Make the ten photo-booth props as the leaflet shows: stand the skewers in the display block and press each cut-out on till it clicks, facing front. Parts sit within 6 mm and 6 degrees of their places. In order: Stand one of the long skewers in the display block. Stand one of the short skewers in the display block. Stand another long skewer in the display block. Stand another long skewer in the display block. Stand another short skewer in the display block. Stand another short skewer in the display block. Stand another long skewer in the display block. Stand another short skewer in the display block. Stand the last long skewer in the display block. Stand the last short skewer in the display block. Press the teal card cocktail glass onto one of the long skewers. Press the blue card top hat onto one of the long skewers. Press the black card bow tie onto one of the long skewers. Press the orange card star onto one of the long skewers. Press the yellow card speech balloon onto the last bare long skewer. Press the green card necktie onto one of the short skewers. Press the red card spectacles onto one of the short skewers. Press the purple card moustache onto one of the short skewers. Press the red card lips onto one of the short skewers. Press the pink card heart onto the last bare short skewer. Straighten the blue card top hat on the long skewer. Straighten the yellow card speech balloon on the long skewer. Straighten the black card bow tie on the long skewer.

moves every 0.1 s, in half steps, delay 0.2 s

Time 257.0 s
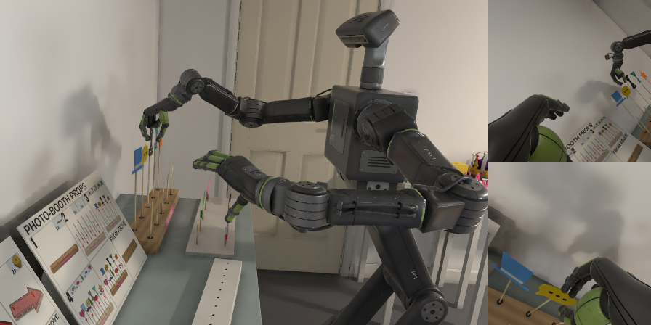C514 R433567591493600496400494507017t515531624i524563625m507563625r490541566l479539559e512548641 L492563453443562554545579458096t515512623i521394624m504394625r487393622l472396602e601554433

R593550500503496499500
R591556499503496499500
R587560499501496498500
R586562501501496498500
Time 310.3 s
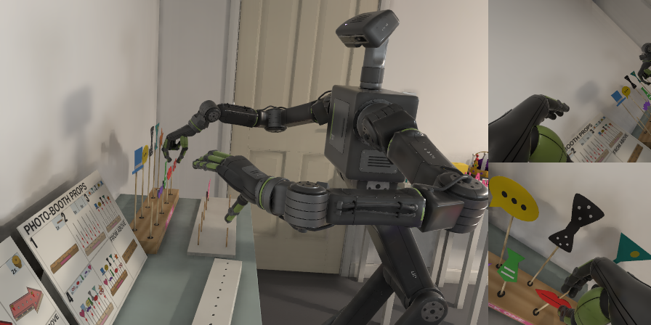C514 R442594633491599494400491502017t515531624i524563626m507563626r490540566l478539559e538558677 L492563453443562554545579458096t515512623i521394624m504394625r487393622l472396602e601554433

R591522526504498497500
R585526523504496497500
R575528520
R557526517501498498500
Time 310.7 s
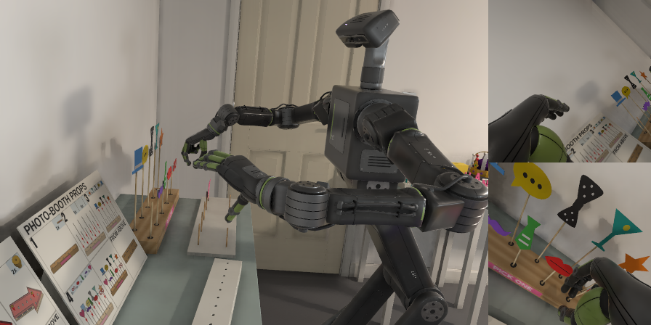C514 R462598639492600498400492500017t515531624i524563626m507563626r490540566l479539559e552555687 L492563454443562554545579458096t515512623i521394624m504394625r487393622l472396602e601554433

R535524510
R518516505501500498500
R507506504
R504500502
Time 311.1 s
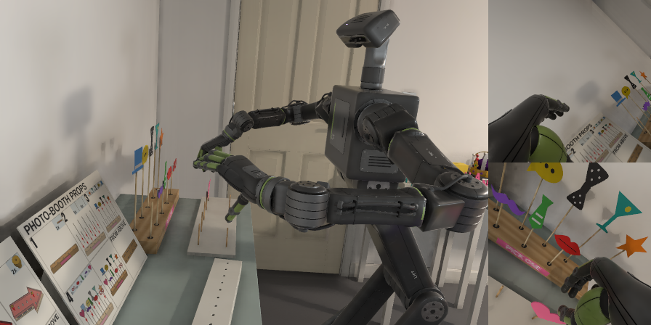C514 R474604643493600499400493499017t515531624i524563626m507563626r490540566l479539559e562551692 L492563454443562554545579458096t515512623i521394624m504394625r487393622l472396602e601554433

hold
R502498501
R502504501
R502516501
R503530504
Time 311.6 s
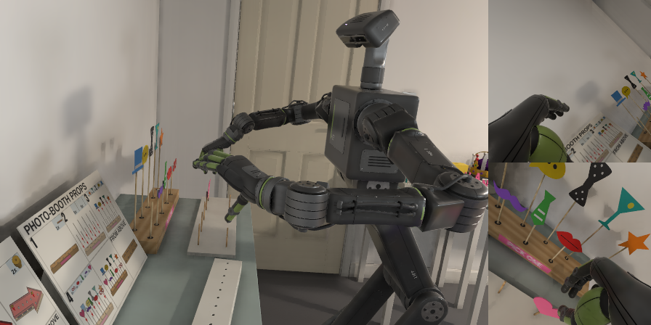C514 R475605643494600500400494499017t515531624i524563626m507563626r490540566l479539559e563551692 L492563454443562554545579458096t515512623i521394624m504394625r487393622l472396602e601554433

R503540504e499508497
R504544502e497510496
R502542501e497512496
R502536501
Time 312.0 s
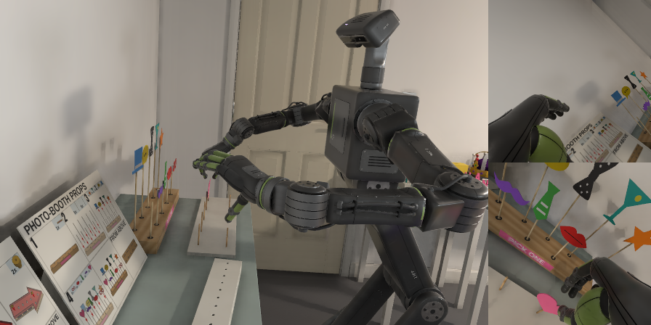C514 R476612643494600500400494499017t515531624i524563626m507563626r490540566l479539559e563553692 L492563454443562554545579458096t515512623i521394624m504394625r487393622l472396602e601553433

R504524502
R504516502
hold
hold
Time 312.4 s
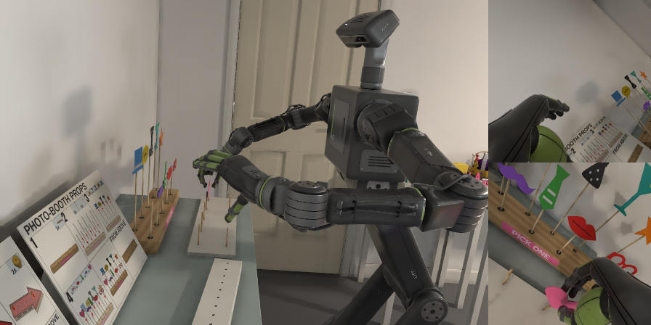C514 R476620643494600500400494499017t515531624i524563626m507563626r490540566l479539559e562555691 L492563454443562554545579458096t515512623i521394624m504394625r487393622l472396602e601554433

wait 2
Rt500505500i500493500m500494500
hold
Rt500505500i500493499m500494499
Rt500505500i499493499m500494499
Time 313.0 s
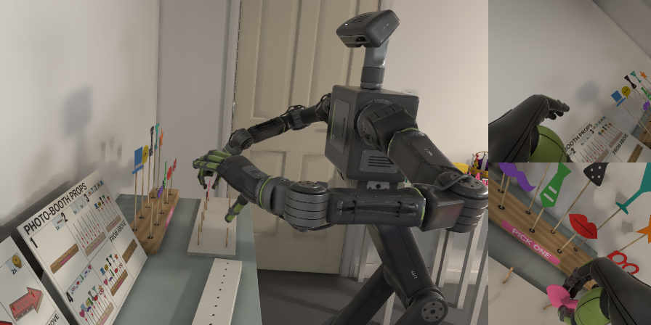C514 R476621643494600500400494499015t515532624i524562626m507562626r490540566l479539559e562556691 L492563454443562554545579458096t515512623i521394624m504394625r487393622l472396602e601554433

Rt500504500i500494500m500494500
Rt500504500m500498500
Rt500505500i500500499m500501499
Rt500502499i499496498m499497498
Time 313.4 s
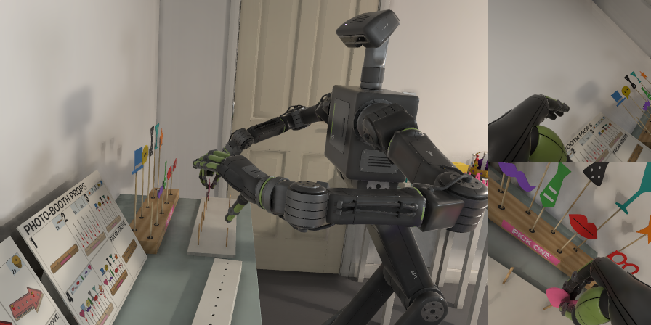C514 R476621643494600500400494499003t515537624i524554626m507556625r490540566l479539559e562556691 L492563454443562554545579458096t515512623i521394624m504394625r487393622l472396602e601554433

Rt501506498i498494498m499494498r500500499l500500499
Rt502511496i498493498m499491497r500500497l500500497
Rt502514495
R502496501r500500497
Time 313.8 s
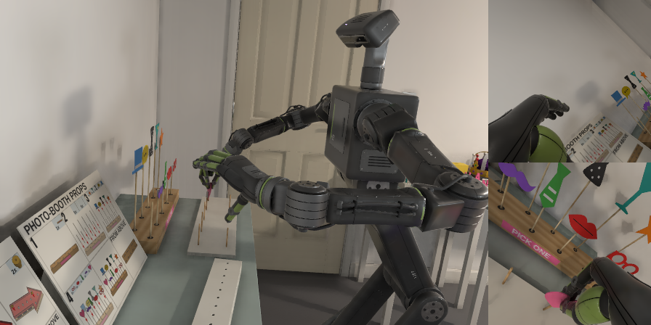C514 R476621643494600500400494499000t514539625i524550625m506555625r490540566l479539559e562556691 L492563454443562554545579458096t515512623i521394624m504394625r487393622l472396602e601554433

R502480501t502513495r500500497l501501498
R499462497l501501498
R492450477r500500497l501501498
R481448451r500500497l500500498
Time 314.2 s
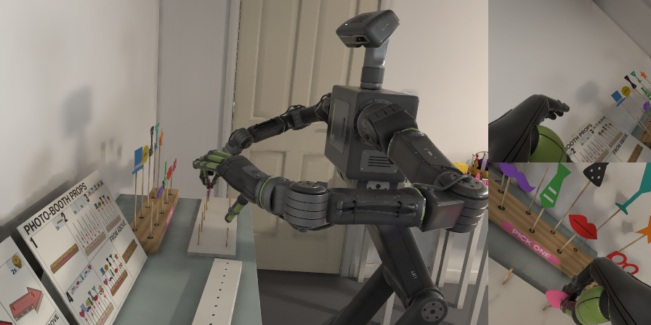C514 R476620643494600500400494499000t514540624i524551626m506553625r490540562l479539556e562555691 L492563454443562554545579458096t515512623i521394624m504394625r487393622l472396602e601554433

R471454428501500503500
R467460414r500501497l500500498
R465462409
R465462409499502502500
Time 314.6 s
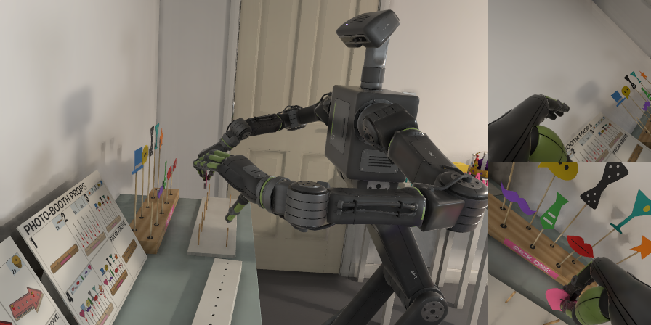C514 R472609633493600500400493499000t515540624i524551626m506553625r490540559l479540553e556558688 L492563454443562554545579458096t515512623i521394624m504394625r487393622l472396602e601554433

R467464410r499501499l500501499e426520435
R465466409e426510431
R465466409499500502500e429506425
R465466409r500502499l500501499e433502421
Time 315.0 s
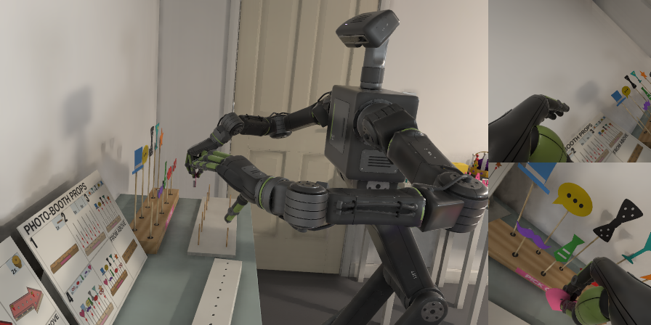C514 R464601613492600500400492500000t515540624i524551626m506553625r490541557l479541552e539564675 L492563454443562554545579458096t515512623i521394624m504394625r487393622l472396602e601554433

R465466409499502502500
R465466409500502504500
R467468410
R466468411
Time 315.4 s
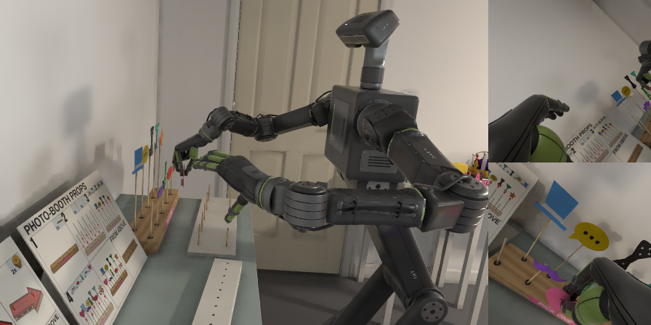C514 R456594592492600499400492500000t515540624i524551626m506553625r490543556l478542551e525565657 L492563453443562554545579458096t515512623i521394624m504394625r487393622l472396602e601554433

R465466409499500502500
R466466411498502504500e465470409
R469470418e473468415
R473474429
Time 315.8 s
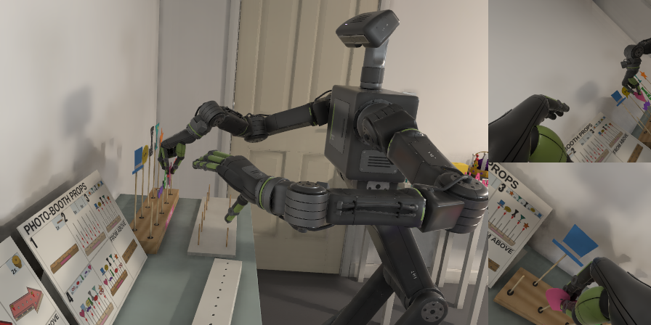C514 R449588574491600500400491500000t515540624i524551626m506553625r490543556l478542550e515562637 L492563453443562554545579458096t515512623i521394624m504394625r487393622l472396602e601554433

R481480447
R488484467
R494492486
hold
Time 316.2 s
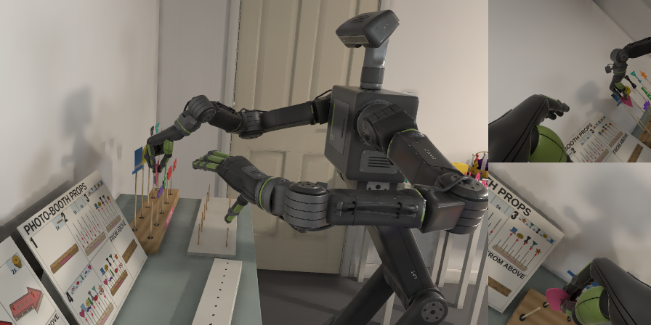C514 R441582555490599499401490501000t515540624i524551626m506553625r490543556l478542550e510555621 L492563453443562554545579458096t515512623i521394624m504394625r487393622l472396602e601554433

R503498504499500502500
hold
R504500502t501512495m500495498
R504512502500504500500
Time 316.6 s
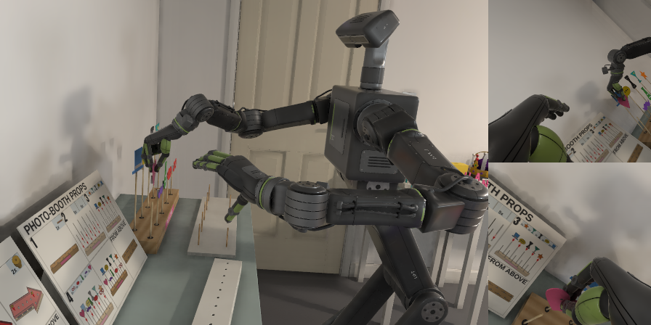C514 R440581553489599499401489501000t515540624i524551626m506553625r490543556l478542550e510555618 L492563454443562554545579458096t515512623i521394624m504394625r487393622l472396602e601554433

R504526502498508499500
R504534505498508499500
R504538505500508500500
R503532504
